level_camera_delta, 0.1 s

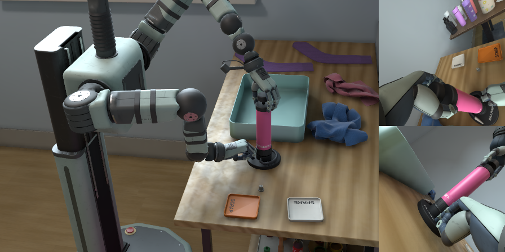R 126 1140 1543, 63 77 13, 76 -64 15, 0, tips 18 37 67, 14 40 105, 5 36 63, -8 34 56. L 165 943 1552, 0 100 0, -64 0 77, 45, tips 13 -10 105, 18 -67 106, 3 -67 106, -11 -61 103. Base. Camera 1158, -4 54 84, 100 7 0

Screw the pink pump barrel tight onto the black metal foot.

R499507500499500501500t500500500i501492496m500500500r500500500 L500498501500555500486t500483498i500512498m500508498r500501499 B500500500
